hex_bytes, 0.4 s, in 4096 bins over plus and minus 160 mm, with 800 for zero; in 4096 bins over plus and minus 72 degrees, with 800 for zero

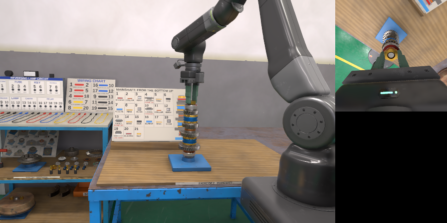R 103 111 1008, 0 100 0, 63 0 77, 35. Base. Camera 403, 1 16 99, 100 -3 0

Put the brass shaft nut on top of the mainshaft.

7FF7FF80D8008008008FC800800800
